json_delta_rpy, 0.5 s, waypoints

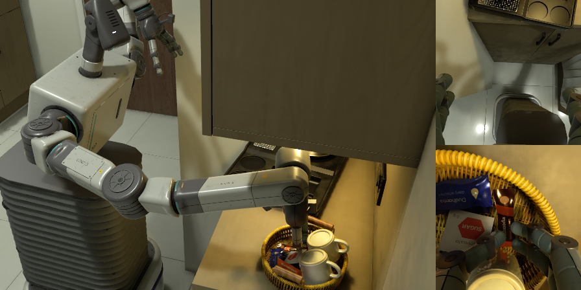R 820 -290 914, 15 5 -99, -8 100 4, 6, tips 0 -12 146, 12 11 146, -12 11 146. L 329 124 1155, 42 0 -91, 0 -100 0, 126, tips 0 75 145, 12 -74 147, -12 -74 147. Camera 860 -1149 1751, -23 80 -55, 96 28 0

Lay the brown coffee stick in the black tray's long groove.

{"right": {"position": {"x": -0.2, "y": -1.1, "z": -8.9}, "thumb": {"thumb_x": 0.0, "thumb_y": 0.0, "thumb_z": 0.1}, "index": {"index_x": 0.0, "index_y": 1.1, "index_z": -0.3}, "middle": {"middle_x": 0.0, "middle_y": 1.1, "middle_z": -0.3}}, "left": {"position": {"x": 0.1, "y": -0.7, "z": -0.1}, "rotation": {"roll": -0.1, "pitch": 0.2, "yaw": 0.0}}}
